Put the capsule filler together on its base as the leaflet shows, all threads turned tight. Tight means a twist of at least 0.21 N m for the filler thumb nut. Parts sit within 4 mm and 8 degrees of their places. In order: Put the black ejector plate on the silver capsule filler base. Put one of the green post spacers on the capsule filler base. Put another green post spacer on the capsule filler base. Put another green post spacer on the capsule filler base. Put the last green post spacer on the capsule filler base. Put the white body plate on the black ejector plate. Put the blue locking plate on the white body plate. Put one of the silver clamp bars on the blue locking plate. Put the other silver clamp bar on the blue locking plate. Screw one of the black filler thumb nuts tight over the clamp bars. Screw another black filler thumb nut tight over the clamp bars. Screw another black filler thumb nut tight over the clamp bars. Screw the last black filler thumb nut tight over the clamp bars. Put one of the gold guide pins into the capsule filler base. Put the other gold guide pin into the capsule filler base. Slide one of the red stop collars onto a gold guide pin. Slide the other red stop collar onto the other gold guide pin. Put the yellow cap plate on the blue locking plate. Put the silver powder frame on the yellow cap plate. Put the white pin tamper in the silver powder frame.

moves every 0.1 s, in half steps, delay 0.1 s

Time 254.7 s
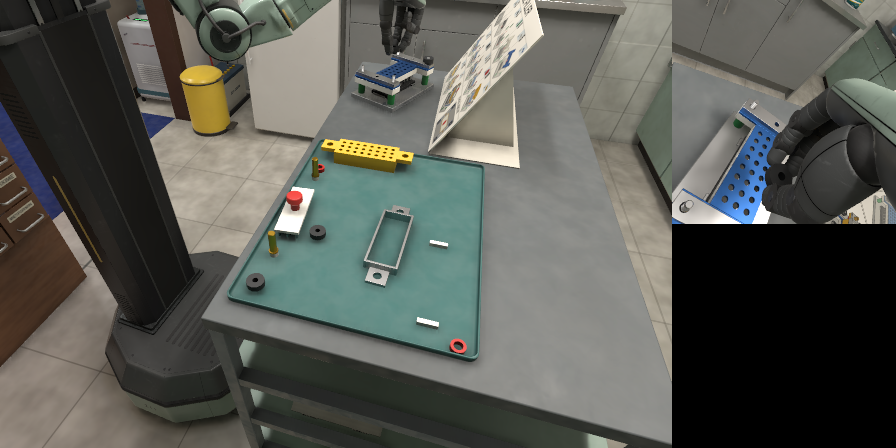C542 R540587511500600499564501577018t520536649i531573650m508573650r486551567e447563459

R528508604504462499500
R525510591504468501500t500510498m499494498r500501500
R521512573502474500500
R516516553502482499500
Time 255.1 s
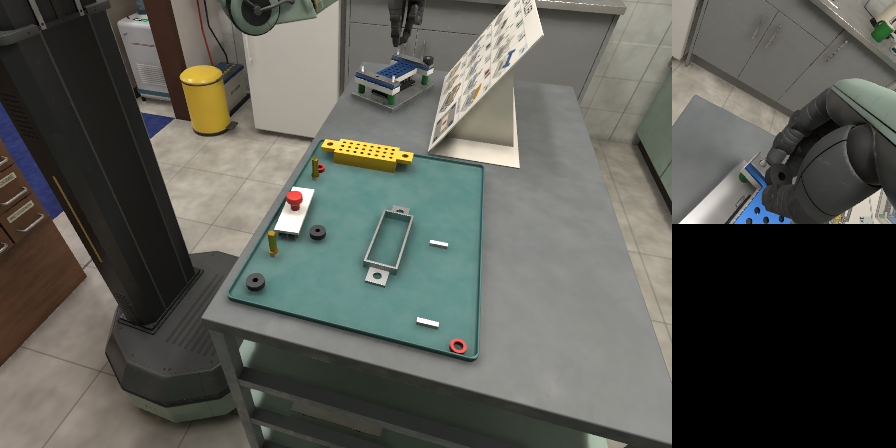C542 R545590532499600499542501591018t519536649i531573650m508573650r486552567e460554469

R509518531502490499500
R503512511502496499500
R501502502
hold
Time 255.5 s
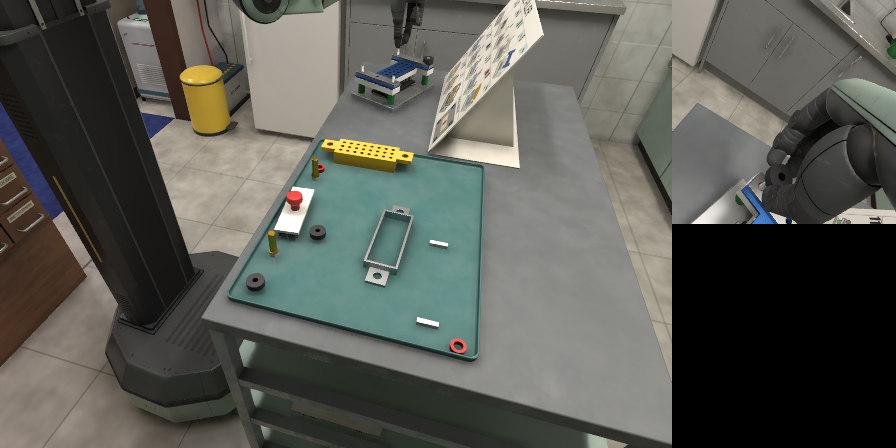C542 R547593538500600500536500593018t519535649i531572649m507573650r486552567e464550473

hold
R500502500499500498500
R498504500497500495500
R498504501497500495500
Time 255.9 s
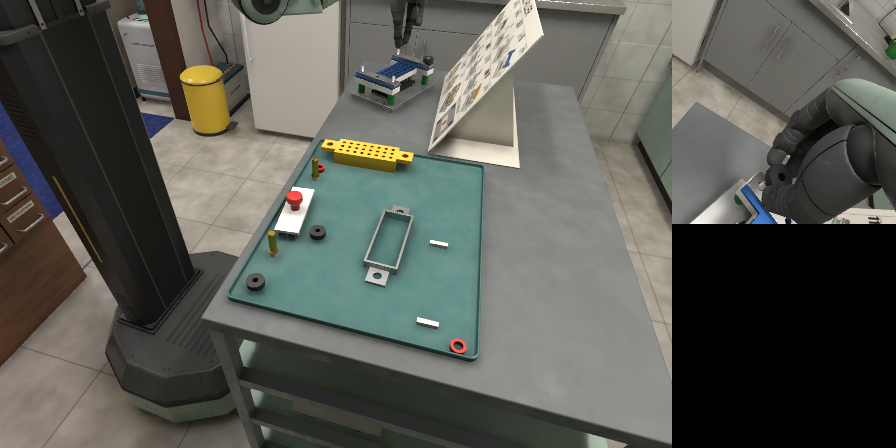C542 R547593538501600500536500593018t519535649i531572649m507573650r486552567e464551473

R498504501497500495500
R498504500
R498506500
R500508500
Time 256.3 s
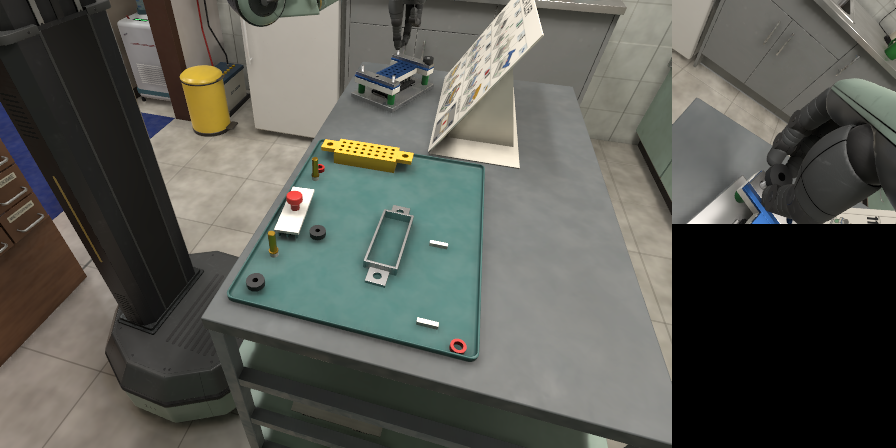C542 R547594538504600498536500593018t519535649i531572649m507573650r486552567e462552473

R500510500
R500508500
R498508500
R500508500
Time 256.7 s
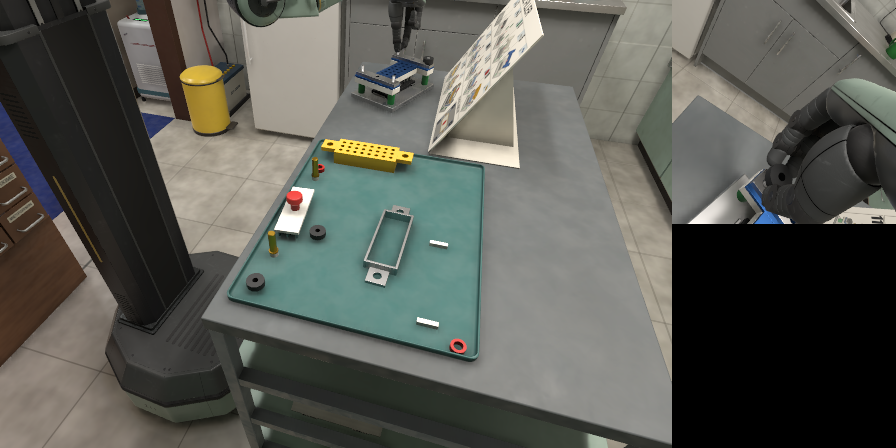C542 R547596538504600498536500593018t519535649i531572649m507573650r486552567e462552473

R500508500
R500506500
R500506500
R500504500
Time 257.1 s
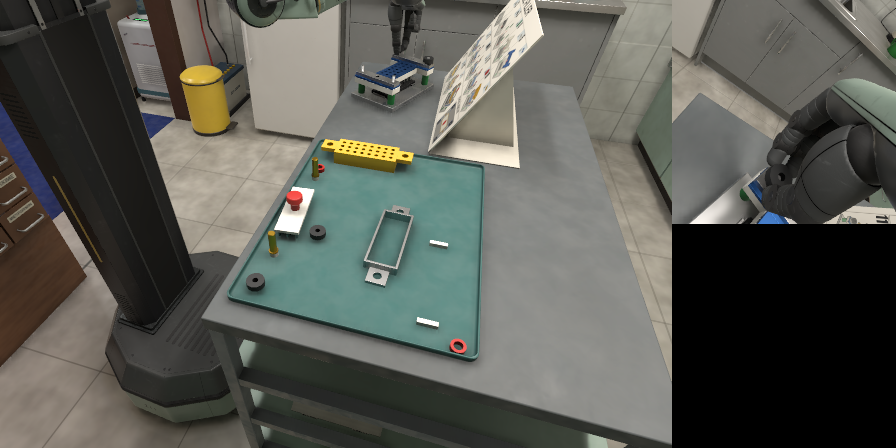C542 R547598538504600498536501593018t519535649i531572649m507573650r486552567e462552473

hold
hold
hold
R502502499503500505500t500505499i499498500m500497499
R505500497504500507500t500501500i500499500m500499500
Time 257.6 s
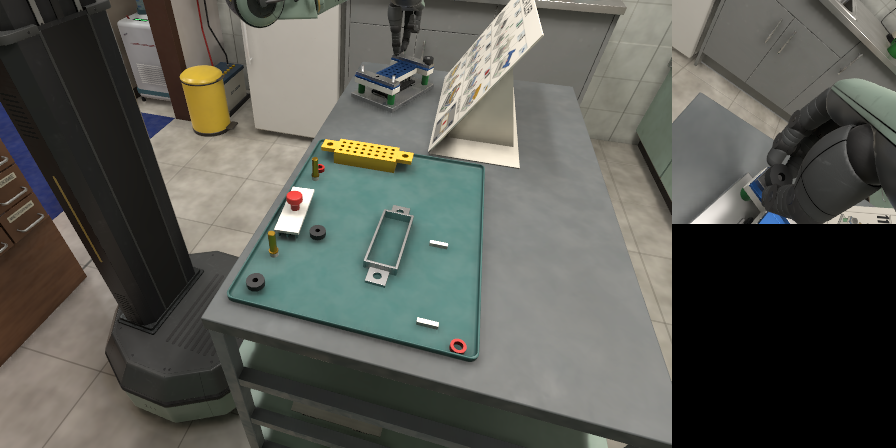C542 R547598538504600498536500593018t519535649i531572649m507573650r486552567e462552473

Rt500499500i500501500m500501500
R507500498m500501500
R525498498504500499500t500499500i500501500m500502500
R536496503509500498500t500499500i500501500
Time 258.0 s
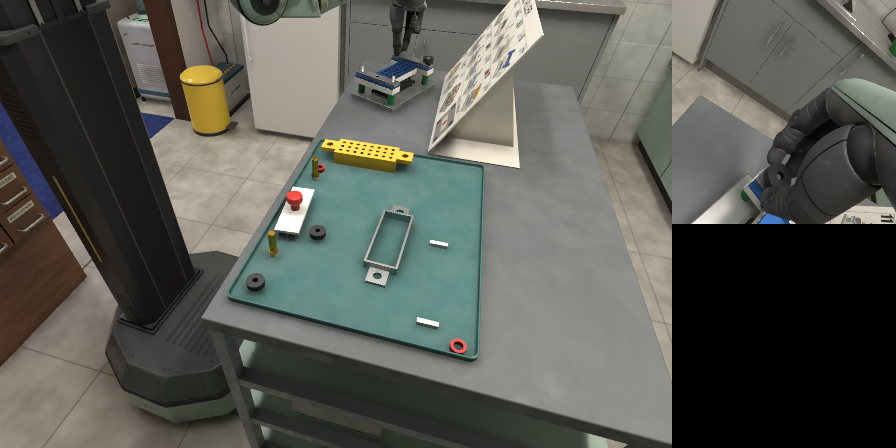C542 R548598538501600500535499594022t520533649i531574650m507574650r486552567e463551472

R494498515507500498500t499496500i500505500m500505500r500500501
R441500525t500497499i500506500m500506500r500498505
R435500507t502499499r500499506
R466498479t505504499m501503500r500499506
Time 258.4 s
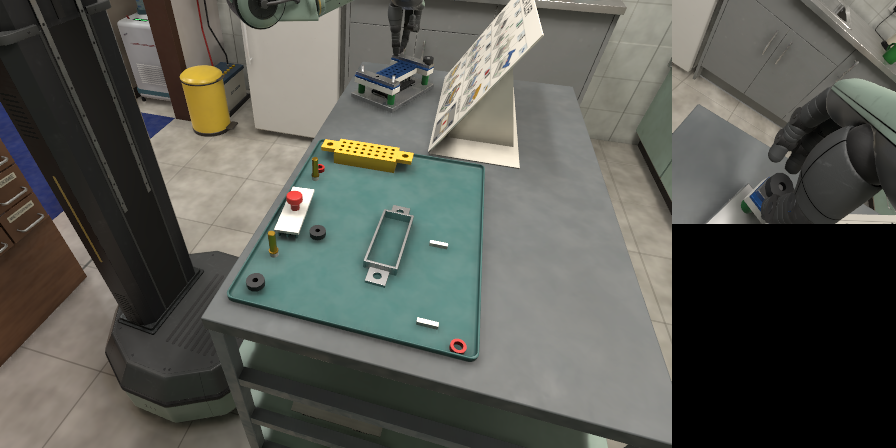C542 R544598541502600504535495593033t518527649i531579650m507579650r487551570e461552472

R525500463t501503500i499501500r500499506
R572504466r500498505
R566504491r500498505
R528500521
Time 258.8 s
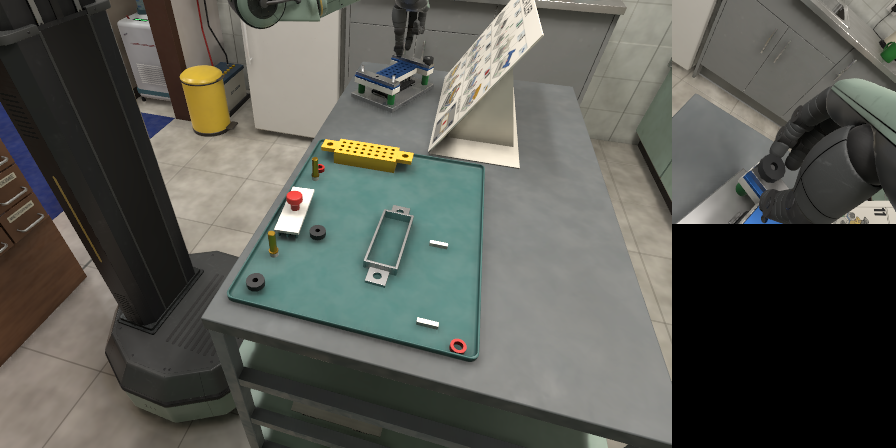C542 R551598535502600504535495593032t520531649i531583650m508582650r487549577e463552470

R468498540
R428496534
R435500505
R473500477t505506499
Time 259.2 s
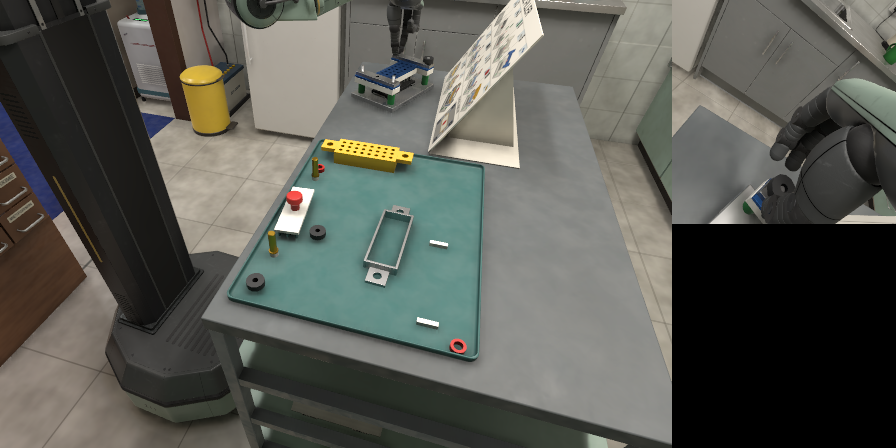C542 R544597541502600504535495593033t518528649i530581650m508581650r487548580e461552472

R530502462t501502500
R572502466
R563502493m499496499
R528500521
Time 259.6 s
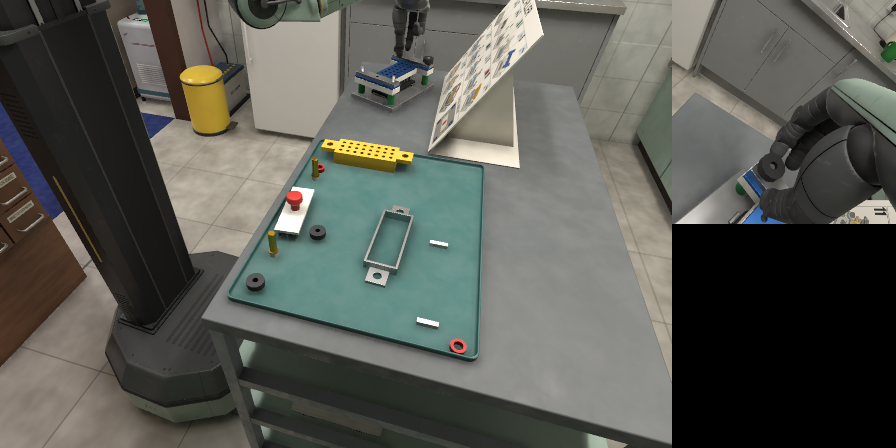C542 R551598535502600504535495593031t520532649i531583650m508582650r487548580e463552470

R468498538i500499500
R428496534
R435500505m500501500
R473500477t505505499
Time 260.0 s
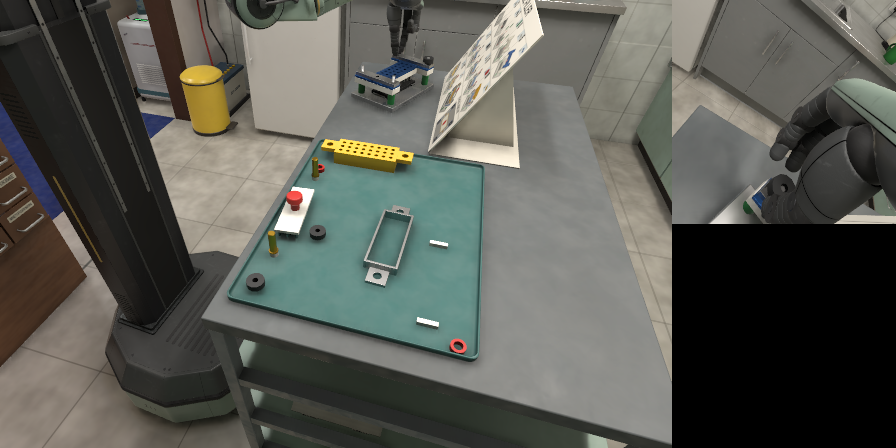C542 R544598541502600504535496593033t518529649i531581650m508580650r487548580e461552472

R530502462t501502499
R572502466
R565502493t499500500m500496499
R528500521
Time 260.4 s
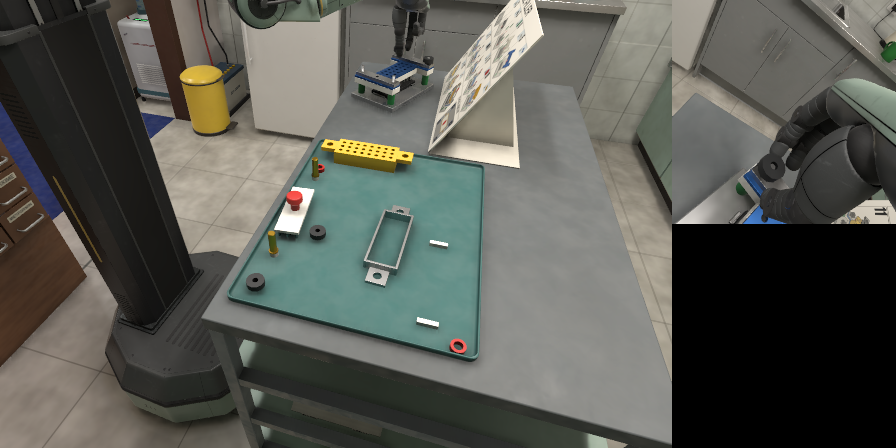C542 R551598535502600504535495593031t520532648i531583650m508582650r487548580e463552470

R468498538m500499500
R428498534
R435500505t503501500
R473500477t506506500
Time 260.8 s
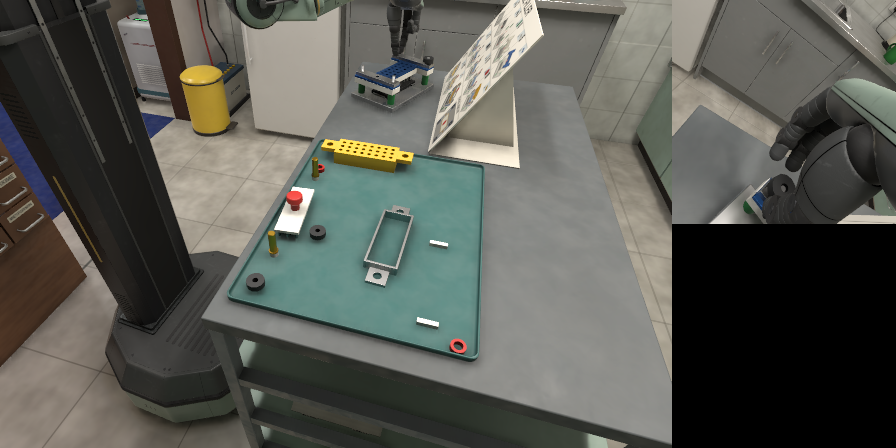C542 R543598541502600504535496593033t517529649i531581650m508580650r487548580e461552472

R532502462t502502500
R572502466
R563502493t499499500
R528500521
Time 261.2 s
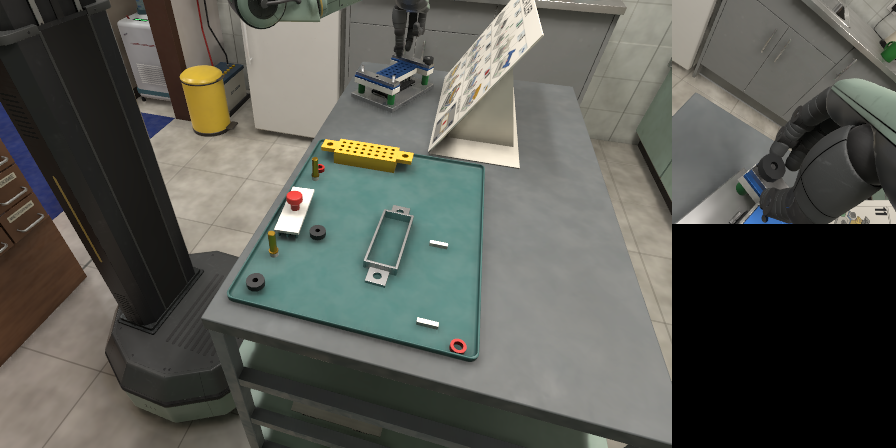C542 R551598535502600504535495593031t520532649i531583650m508581650r487548580e463552470

R468498538
R428496532
R435500505
R473500477t505506500
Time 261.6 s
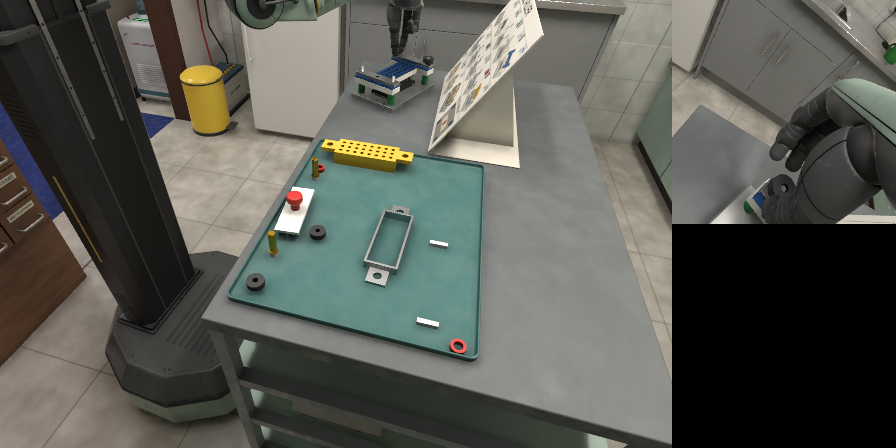C542 R543598541502600504535496593033t517529649i531581650m508581650r487548580e461552472

R532502462t501502500
R572502466
R563502493
R528500521
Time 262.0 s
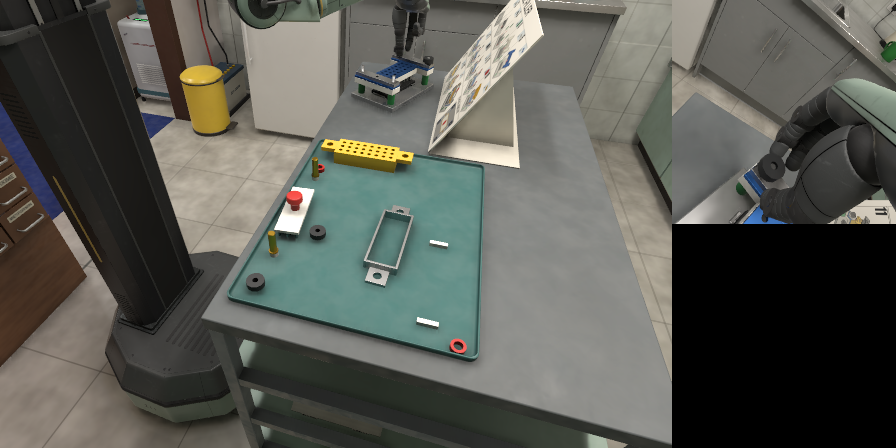C542 R551598535502600504535495593031t520532649i531583650m508581650r487548580e463552470

R468498538
R428498532
R435500505
R473500477t505505499
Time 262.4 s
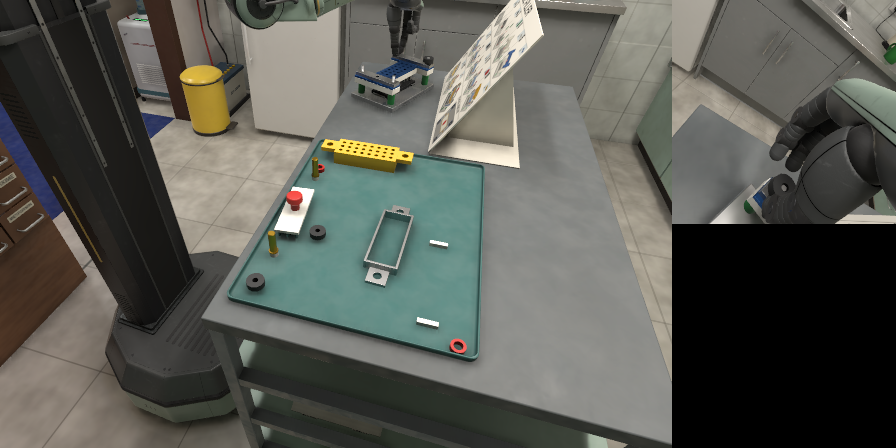C542 R544598541502600504535496593033t517529649i531581650m508581650r487548580e461552472

R532502462
R572502466t501500500
R563502493
R528500521t499500500
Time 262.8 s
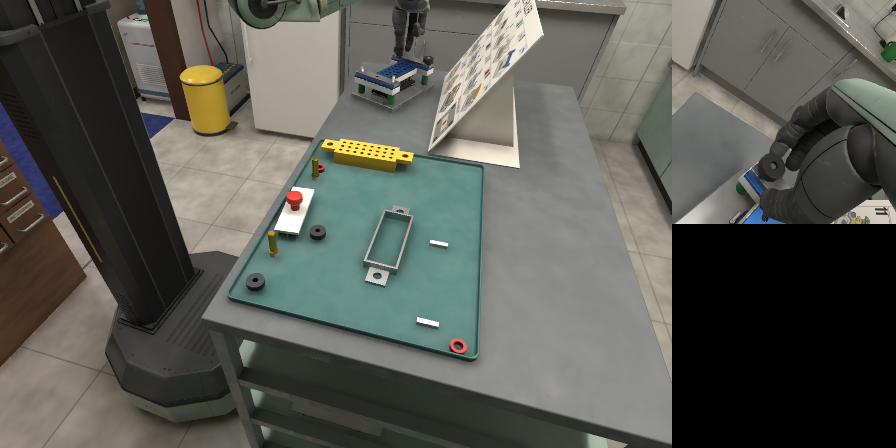C542 R551598535502600504535495593031t520532649i531583650m508581650r487548580e463552470

R468498538
R428496534
R435500505t503501500
R473500477t505505500
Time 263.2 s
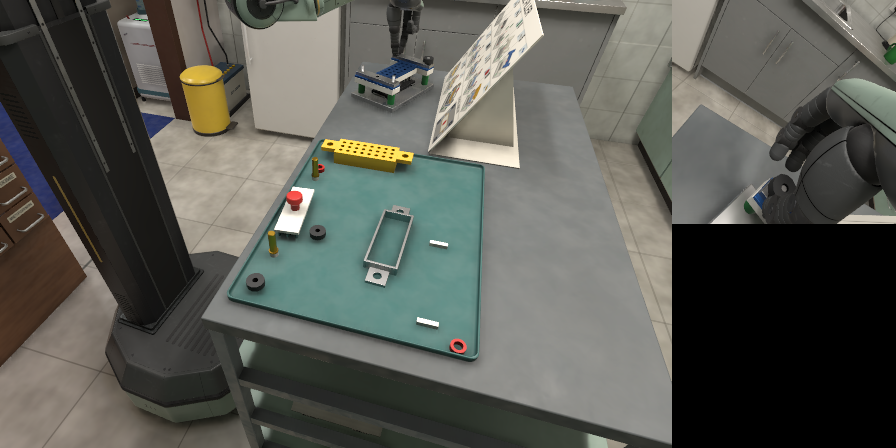C542 R544598541502600504535496593033t517529649i531581650m508581650r487548580e461552472

R530502462
R572502466
R566502491
R528500521
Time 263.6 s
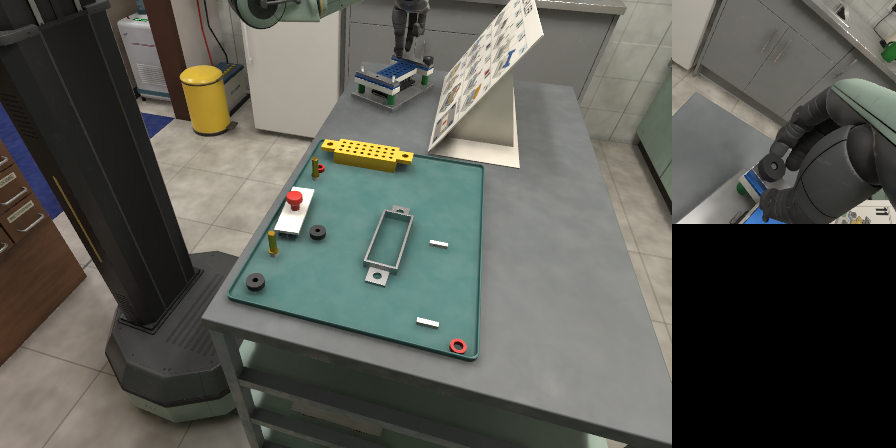C542 R551598535502600504535495593031t520532649i531583650m508581650r487548580e463552470

R468498538
R428498534
R435500505
R473500477
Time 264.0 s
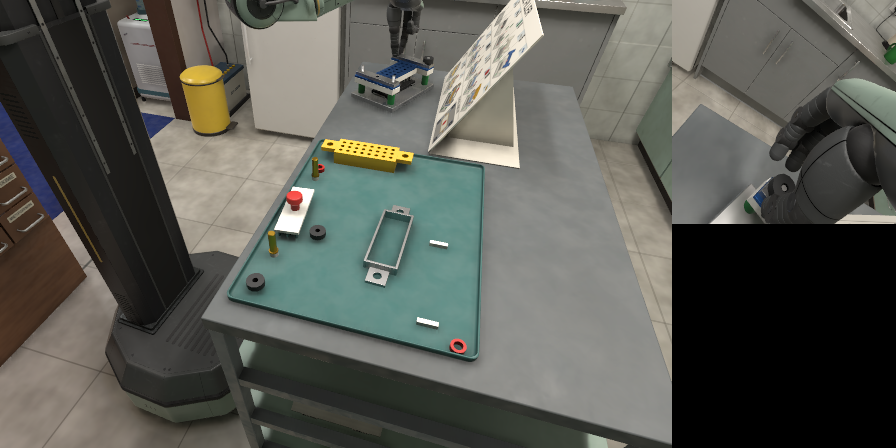C542 R543598541502600504535496593033t518529649i531581650m508581650r487548580e461552472

R532502462
R568502467
R541504491495500503500
R494504517491500504500
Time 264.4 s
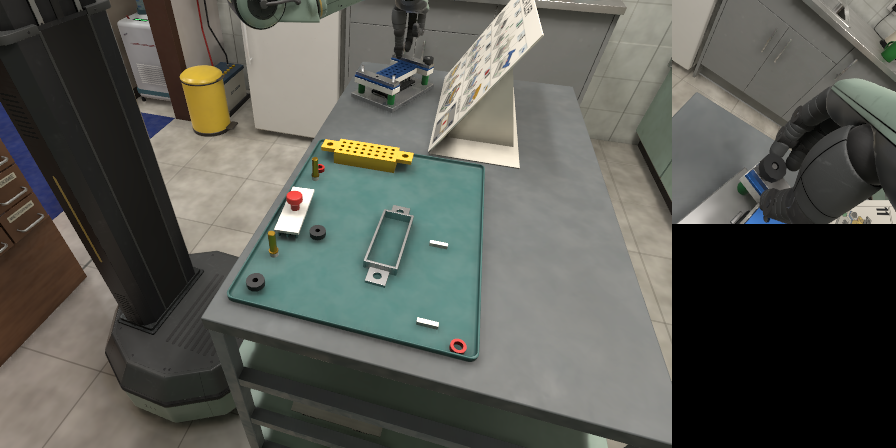C542 R550599535502600504535496593032t520532649i531583651m508581650r487548580e463552470

R477502519
hold
hold
hold
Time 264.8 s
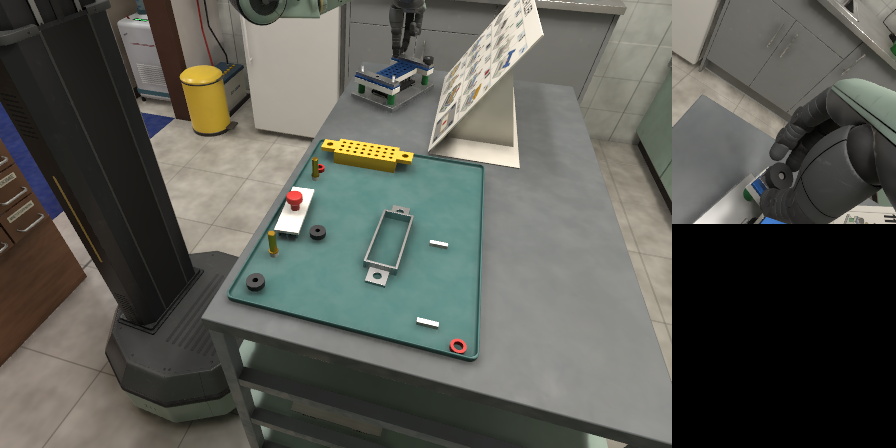C542 R547599538500600500535500594030t520532649i531581650m508581650r487548580e463551472

hold
hold
R520494503504502499500
R534490506507502498500
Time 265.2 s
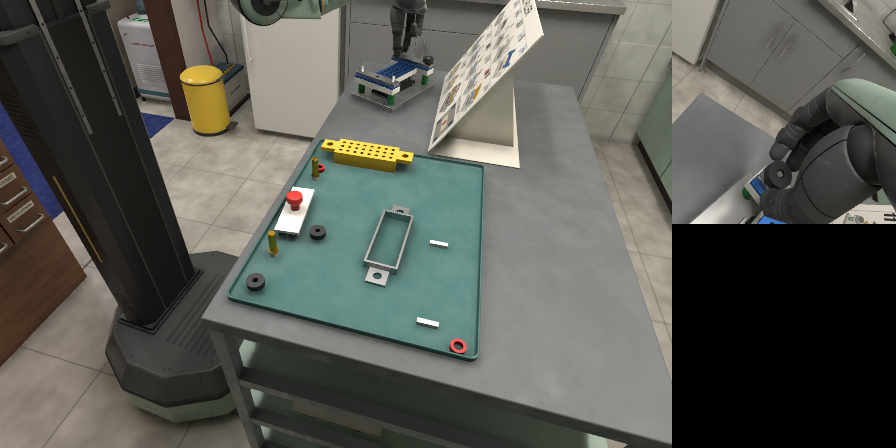C542 R548599538500600501535499594030t520532649i531581650m508581650r487548580e463551472

R491494518505500497500
R440500527t500501500
R435500507
R466500479t505506499
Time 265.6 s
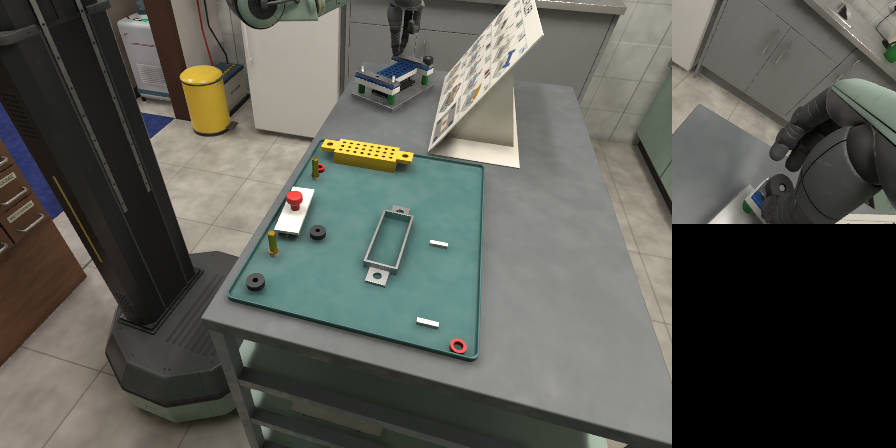C542 R544598541502600504536496593033t518528649i531581650m508581650r487548580e461552472

R527502463t501502499
R572504466
R568502492t499499500
R528500521
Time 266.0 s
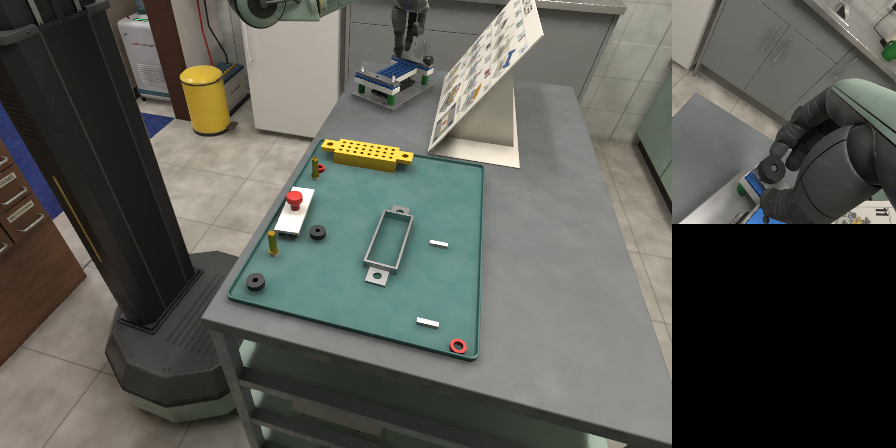C542 R551598536502600504536496593030t520532648i531582650m508581650r487548580e463552470

R466498539
R426496534
R433500506t504502500
R473502477t505506500
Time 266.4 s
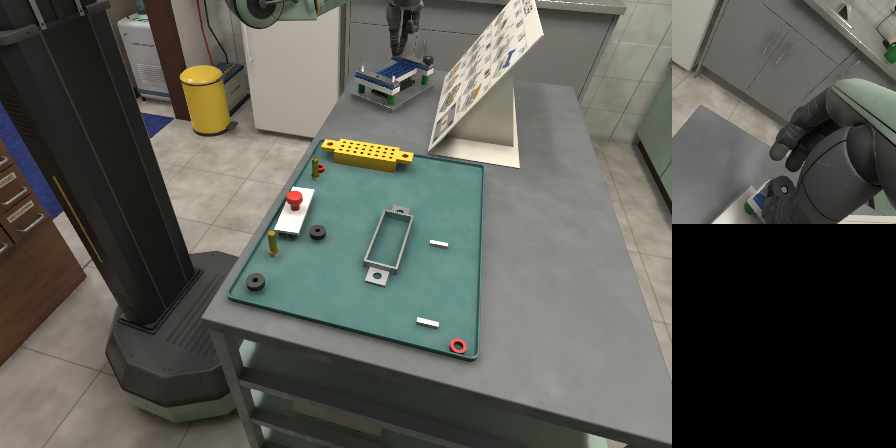C542 R543598541502600504536496593033t517528649i531581650m508581650r487548580e461552472

R532504462
R572502466t500501500
R563500493
R528500521
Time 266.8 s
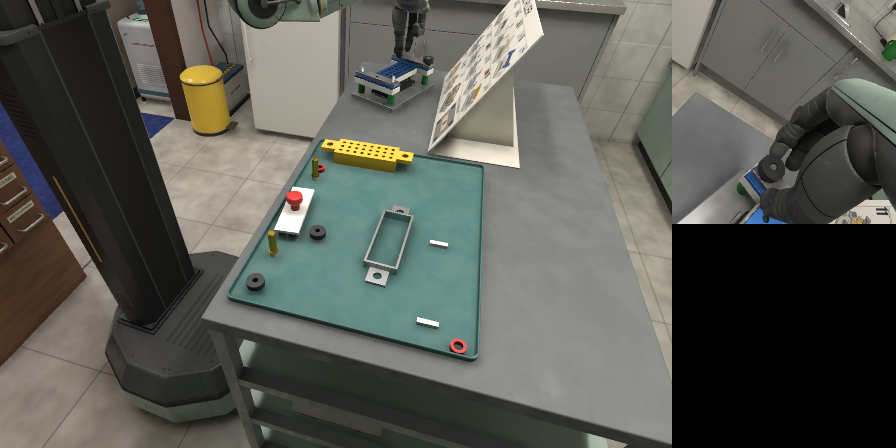C542 R551598535502600504536496593031t520532649i531582650m508581650r487548580e463552470

R468498538
R428498534
R433500506
R470500478t505506500
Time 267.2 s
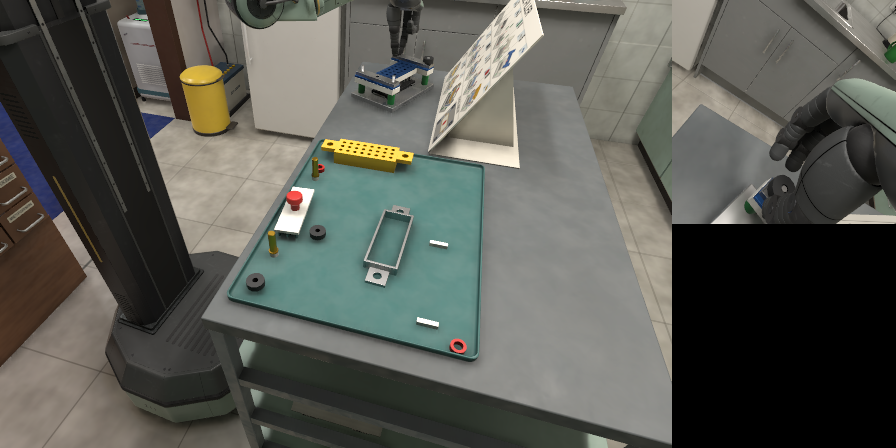C542 R543598541502600504536496593033t517529649i531581650m508581650r487548580e461552472

R530502462t502502500
R572502466t501500500
R566502491t500499500
R528500521
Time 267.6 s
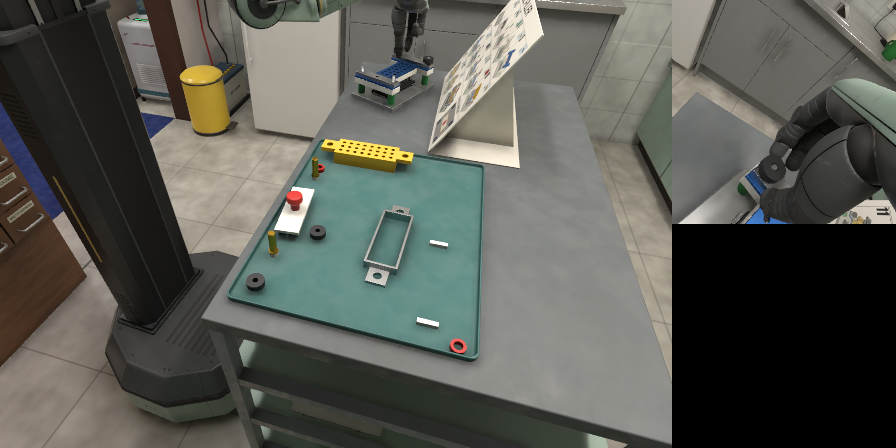C542 R550598536502600504535496593031t520532649i531582650m508581650r487548580e463552470

R470498538
R428496534
R433500506t503502500
R473500477t504506499
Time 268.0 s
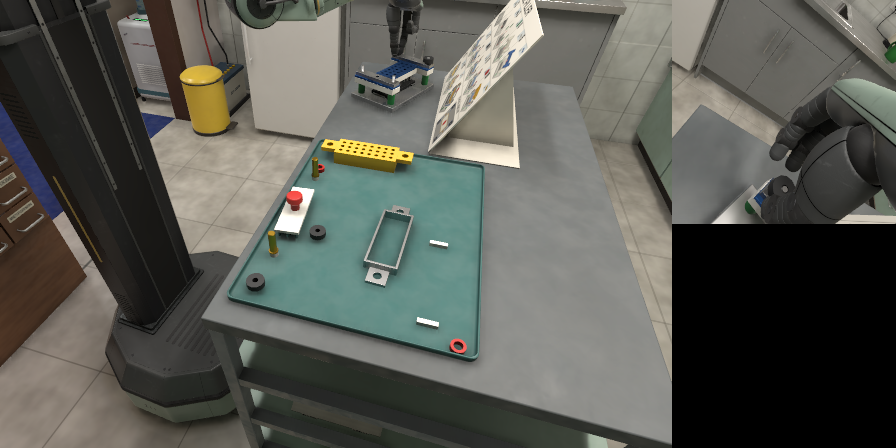C542 R543598541502600504536496593033t518528649i531581650m508581650r487548580e461552472

R532502462
R572502466t500501500
R566502491
R528500521
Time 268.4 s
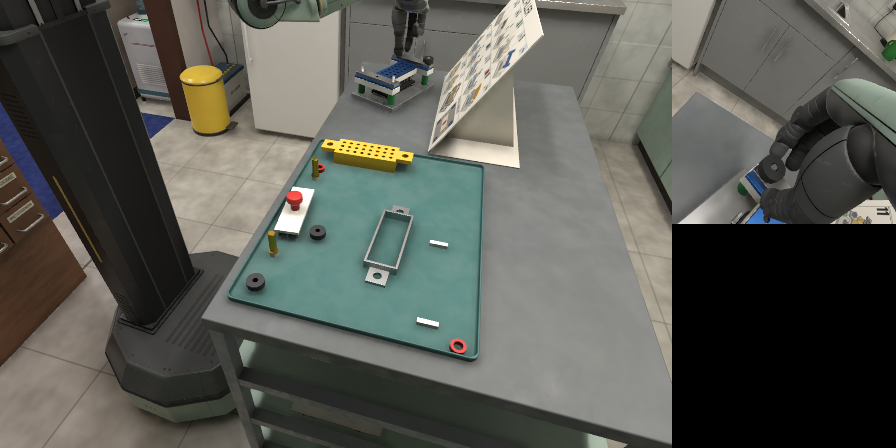C542 R551599536502600504535496593031t520532649i531582650m508581650r487548580e463552470

R468498538
R428498534
R435500507
R472500479t505506499
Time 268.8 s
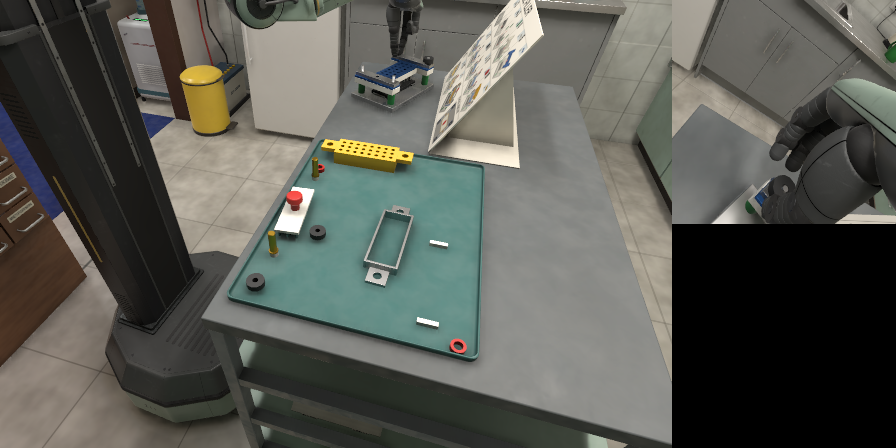C542 R543599541502600504536496593033t518529649i531581650m508581650r487548580e461552472

R532502462t501501500
R572502466
R566500491
R528500521
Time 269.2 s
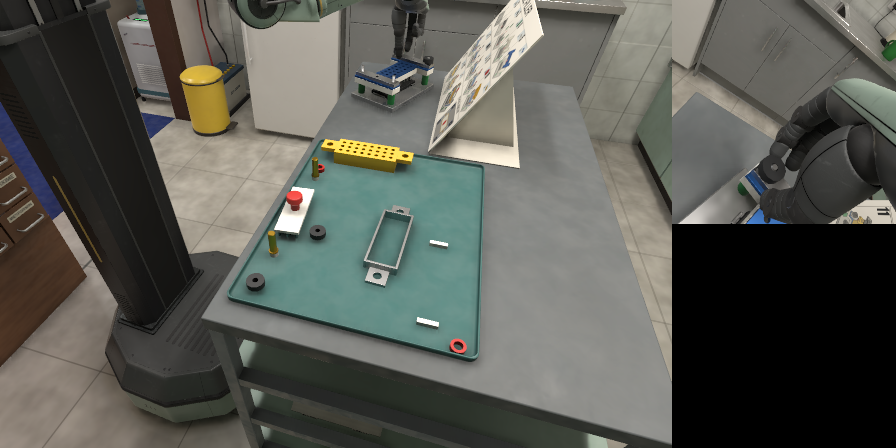C542 R550599536502600504535496593031t520531649i531582650m508581650r487548580e463552470

R470498538
R428498534
R433500504
R471500476t505506499
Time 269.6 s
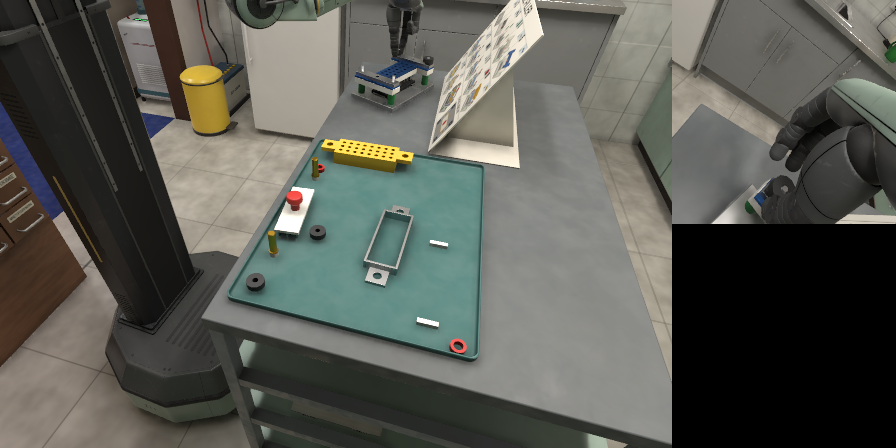C542 R543599541502600503536496593033t518528649i531581650m508581650r487548580e461552472

R532502462t501502499
R570502467
R541502491495500503500
R494504517491502504500
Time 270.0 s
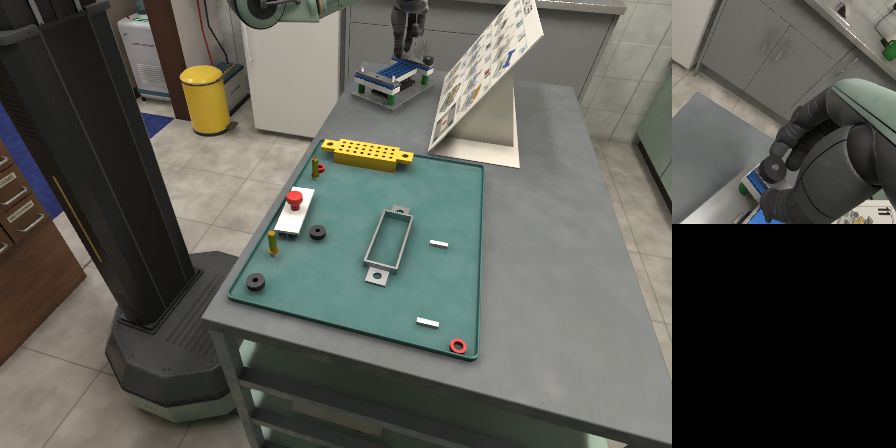C542 R550599536502600503536496593031t520532648i531583651m508581650r487548580e463552470

R477502519
R487496509
hold
hold
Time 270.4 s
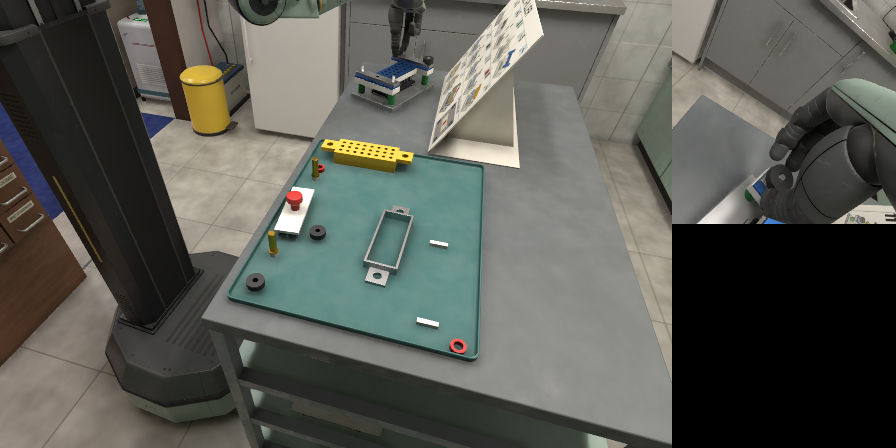C542 R546599538500600500536500593030t520532648i531581650m508581650r487548580e463551472

hold
R500500500
Rt500502500i500496500m500496500
R502500500500498500500t500504500i500495500m500495500
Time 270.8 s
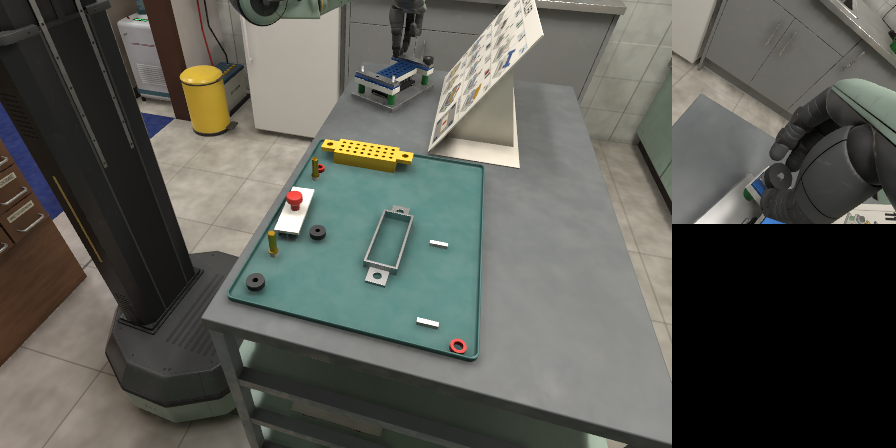C542 R547599538500600500536500593030t520532648i531581650m508581650r487548580e463551472

Ri500495500m500495500
Rt500499500i500494500m500495500
Ri500494500m500495500
Ri500494500m500495500
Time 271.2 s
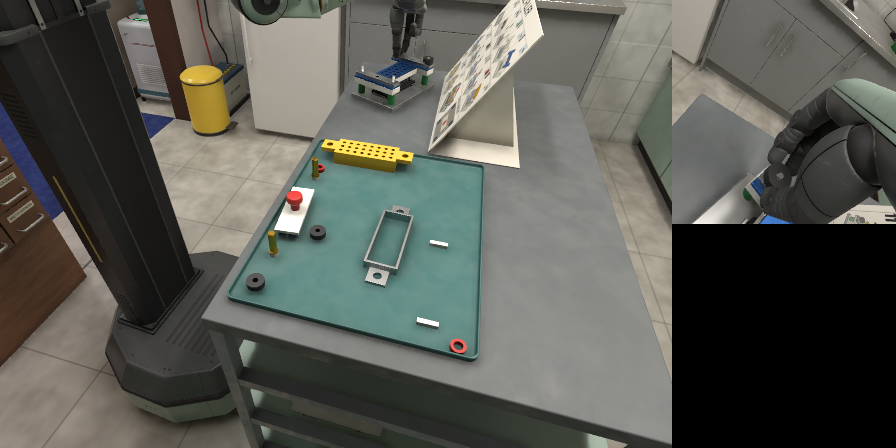C542 R547599538500600500535500593022t520533649i531574650m508574650r487548580e464551472

Rt500506499i500497499m500498499
R498502500t501520495i499492497m500493496r500501497
R499502498500512500500t503532490i498487495m499488494r500500496
R500500500500536500500t503534488i497485494m499486493
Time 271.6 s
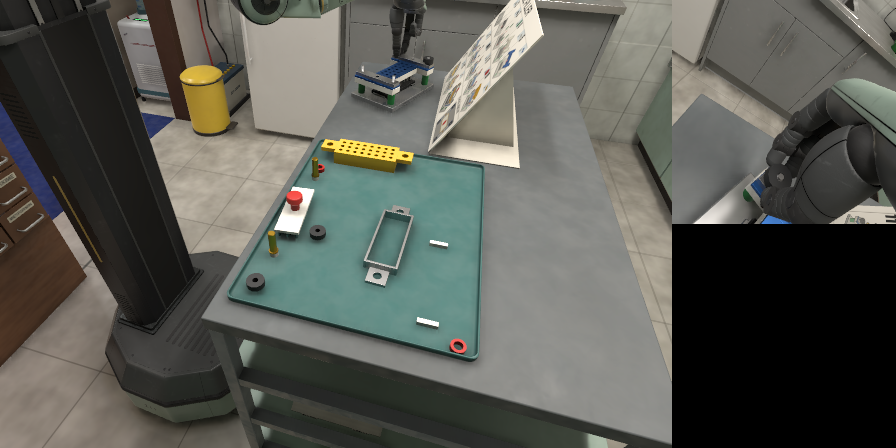C542 R547599538500600500537500593019t520534648i531572650m508572650r487549578e464551473

R500500500500554500500t503533488i497483494m499484493r500500497
R500500502500558498500r500500497
R501500502500560498500t506532488m500484493r500500497
R502500500500560500500t509532488r500501497
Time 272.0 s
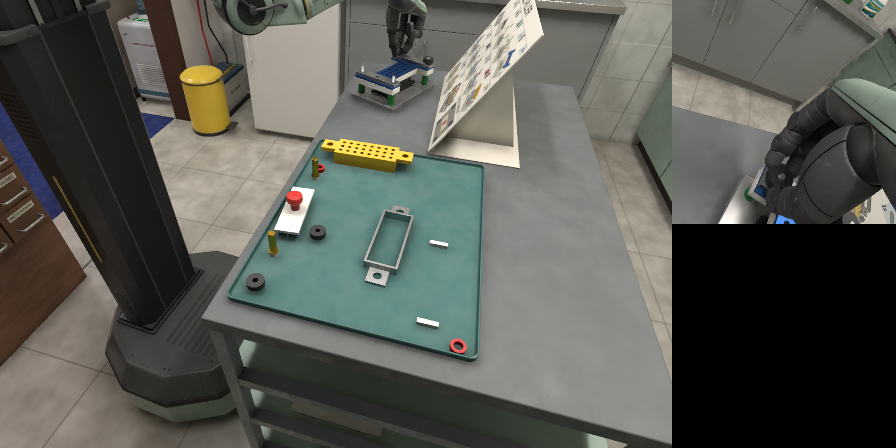C542 R547599539500600500569500572015t515536648i532569649m508572650r487549574e456556472

R502500499498558500500t512533488i496487495m499482492r500501497
R502502499498558500500
R500502498498560500500t516533488i496489495m497479490r500501497
R501500496498562501500t519533488m497477489r500501497
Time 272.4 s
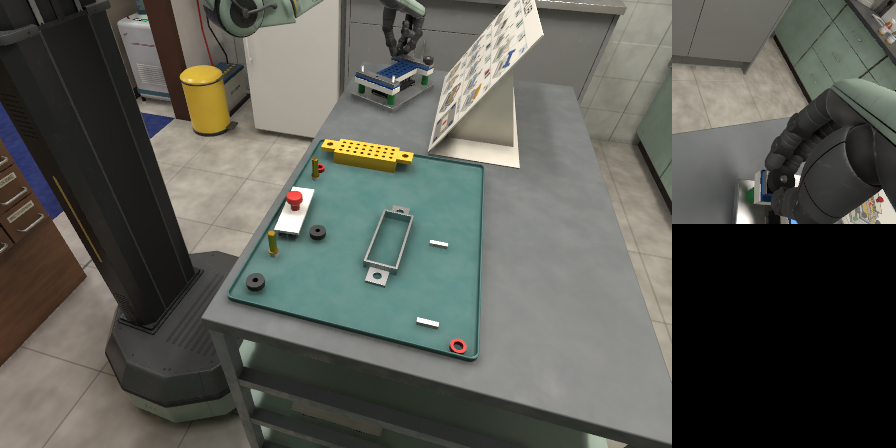C542 R547599539501600501593499536016t510536647i531566649m510576652r487550571e450558475

R503502495500562502500t520533488m496475488
R502502492498564501500t521533487i498492496m496476488r500501498
R500502490497564503500t523534487i499493497r500501499
R502504484495564505500t504528488i499494497m496475488
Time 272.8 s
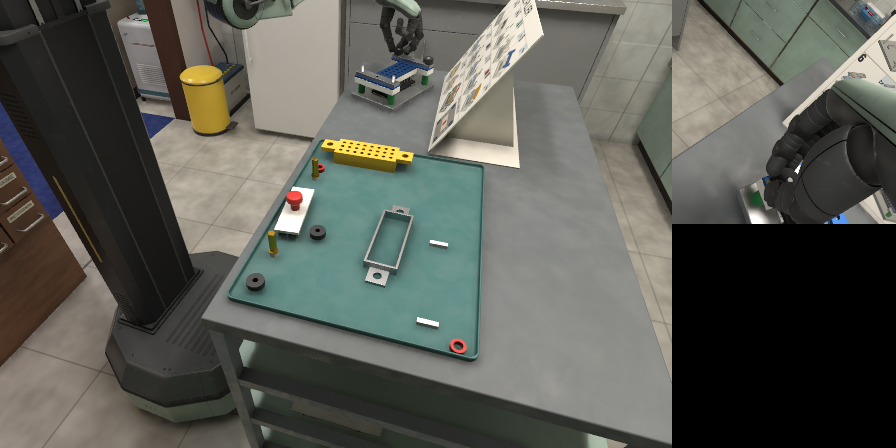C542 R547599541502600502600498493003t526548645i529560646m511579653r486551568e450556482

R497502479495550505500t495515493m496477489
R488500481495526503500t496515494i498487496m496479490
R484500480495510503500t498515494
R486500482i498486495m498482491
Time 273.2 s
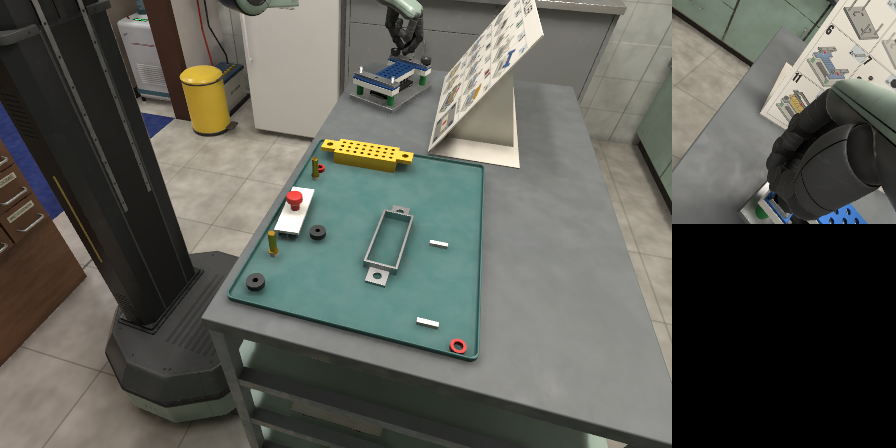C542 R549600541502600502594499466000t524554643i530566649m508569650r486551567e453551488

Rt500516493i497484494m499483492
Rt500516493m500490496
R492502500i496483494m499490496
Rt499517492i496482493m498490496
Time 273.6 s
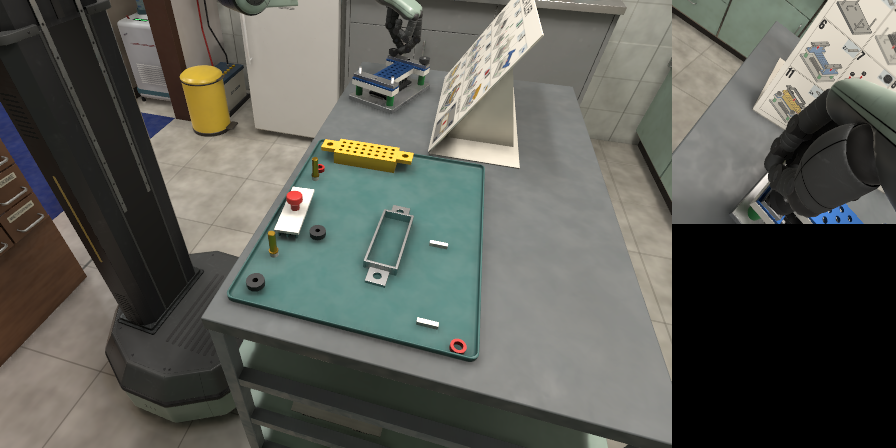C542 R548599538501600500593499464000t524556644i531565650m508560646r486551567e453551488

R498498500500500500500t500517492 B500500500
Rt500518492m499489495
Ri494483493
Rm499490494
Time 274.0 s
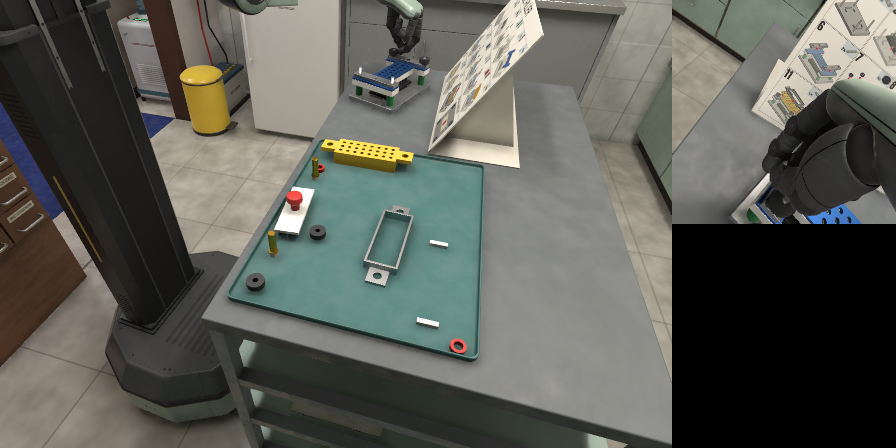C542 R549599538502600500593499464000t522557644i533563650m507558647r486551567e453551488

Rt501518491i494482493m499489494
R498498500500500500500i496481492
Rm503490495
Ri496483492
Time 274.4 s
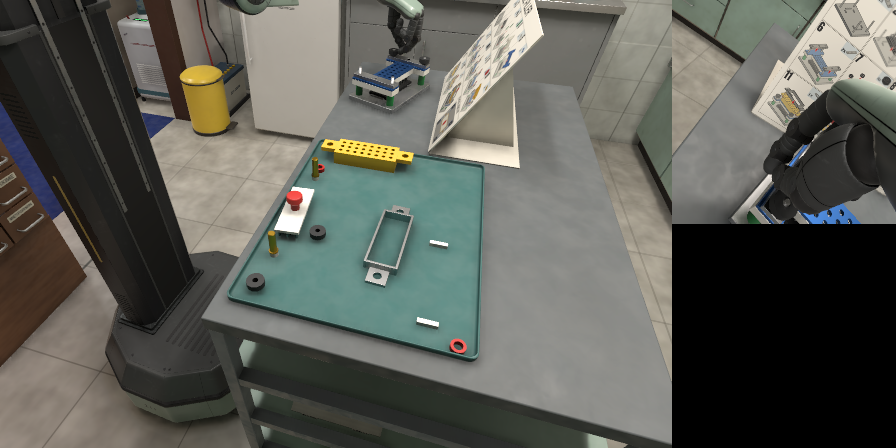C542 R549599538502600501593498464000t520558643i532562650m504556646r486551567e453551488

Rt502516491i495485493
Ri494485494m499490494
Ri494485494
Ri495486495m497491495
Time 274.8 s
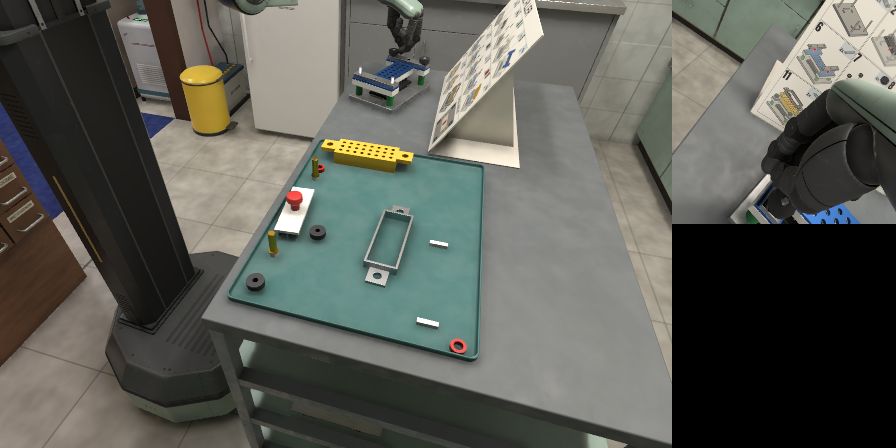C542 R549599538502600501593498464000t522558643i533563650m509557647r486551567e453551488

Rt499511492i496489495m496494496r500500501
R493502502500498502500t497493499i498504500m499509501r500498506
Rt498471505i501521503m503522503r500500508
R492500500t499468506i502523503m503525504r500498510
